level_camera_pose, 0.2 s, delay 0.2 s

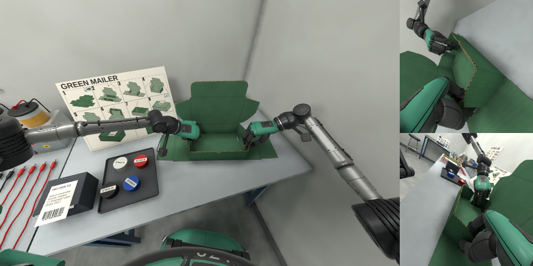R 206 472 347, -27 96 -8, -96 -26 11, 0, tips 18 41 122, 24 55 127, 5 49 123, -10 40 59, -18 39 92. L -43 484 396, 0 90 43, -100 0 0, 0, tips 17 -41 122, 24 -53 126, 5 -51 124, -10 -43 56, -22 -42 51. Base. Head 8 42. Camera 511, -1 74 67, 100 1 0
R551618337473596492404474511000t500500500i500500500m500500500r500500500l500500500 L489621349500590543400500500000t500500500i500500500m500500500r500500500l500500500 B500500500 E500500

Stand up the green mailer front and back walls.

R551619337473592471404475509000t503531483i495476489m500487492r500500501l497503504 L489622349499590543400499500000t504466480i496515494m499518489r500501500l501501501
